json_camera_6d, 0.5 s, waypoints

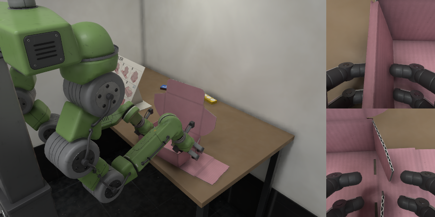R 121 189 1130, 39 51 77, 74 33 -59, 46, tips 18 -30 131, 18 32 131, -18 30 131, -18 -30 131. L -52 135 1283, 37 48 80, 76 33 -56, 19, tips 18 18 129, 18 -17 128, -18 -17 128, -18 24 130. Base. Camera 1541, 0 -87 -49
{"right": {"position": [0.121, 0.189, 1.130], "rotation": [0.549, -0.798, 0.250, 0.741, 0.326, -0.588], "gripper": 0.046, "thumb": [0.018, -0.030, 0.131], "index": [0.018, 0.032, 0.131], "middle": [-0.018, 0.030, 0.131], "ring": [-0.018, -0.030, 0.131]}, "left": {"position": [-0.052, 0.135, 1.283], "rotation": [0.530, -0.814, 0.239, 0.761, 0.332, -0.557], "gripper": 0.019, "thumb": [0.018, 0.018, 0.129], "index": [0.018, -0.017, 0.128], "middle": [-0.018, -0.017, 0.128], "ring": [-0.018, 0.024, 0.130]}, "base": [0.000, 0.000, 0.000]}

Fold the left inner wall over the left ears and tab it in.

{"right": {"position": [0.111, 0.146, 1.089], "rotation": [0.616, -0.650, 0.445, 0.754, 0.321, -0.573], "gripper": 0.044, "thumb": [0.018, -0.030, 0.131], "index": [0.018, 0.031, 0.131], "middle": [-0.018, 0.029, 0.131], "ring": [-0.018, -0.029, 0.131]}, "left": {"position": [-0.057, 0.150, 1.296], "rotation": [0.536, -0.813, 0.228, 0.757, 0.343, -0.556], "gripper": 0.004, "thumb": [0.019, 0.014, 0.128], "index": [0.018, -0.011, 0.127], "middle": [-0.018, -0.011, 0.127], "ring": [-0.018, 0.013, 0.127]}, "base": [0.000, 0.000, 0.000]}
